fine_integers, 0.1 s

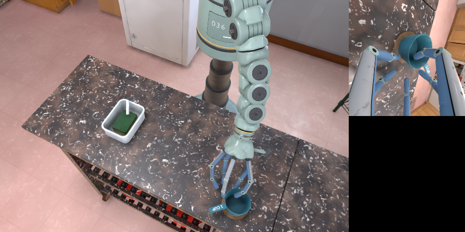R 676 232 46, 61 8 -79, 60 -69 40, 59, tips 0 -36 192, 34 -11 191, 22 30 192, -20 27 191, -32 -10 191. Camera 1002 195 948, -48 -23 -85, -42 91 -1
67568,23240,4594,25675,11346,9272,5878,0,-3608,19171,3436,-1116,19135,2187,3010,19197,-1968,2709,19118,-3206,-1041,19137

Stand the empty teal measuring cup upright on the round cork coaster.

67522,23254,4736,25678,11340,9268,5714,0,-3581,19161,3409,-1115,19156,2069,2810,19116,-2046,2752,19128,-3270,-1118,19147
